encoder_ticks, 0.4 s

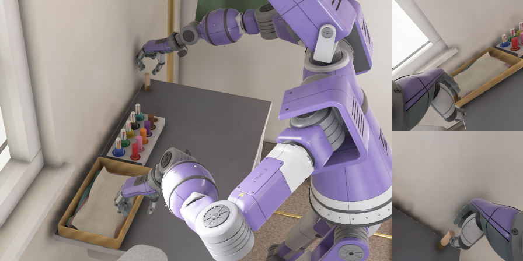R joints 79 54 -84 51 98 -16 -12, 634 -455 94, 25 1 -97, 97 0 25, 30, tips 15 24 125, 24 69 125, 6 69 125, -10 40 66. L joints 75 64 -85 123 29 -63 74, 440 215 119, 1 0 -100, -100 0 -1, 42, tips 15 -18 124, 21 -75 125, 4 -75 125, -12 -76 122. Torso joints 495. Base. Camera 66 1254 1281, 17 -76 -63, -97 -25 4
2949,2661,1088,2630,3169,1871,1915,30,15,24,125,24,69,125,6,69,125,-10,40,66,2901,2781,1086,3452,2376,1331,2886,42,15,-18,124,21,-75,125,4,-75,125,-12,-76,122,495,0,0,2048

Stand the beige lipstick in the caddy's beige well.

2892,2614,1162,2554,3238,1869,1789,30,15,25,125,24,69,125,7,69,125,-10,40,66,2901,2780,1086,3451,2377,1332,2886,42,15,-18,125,21,-75,126,4,-75,125,-12,-75,122,495,0,0,2048
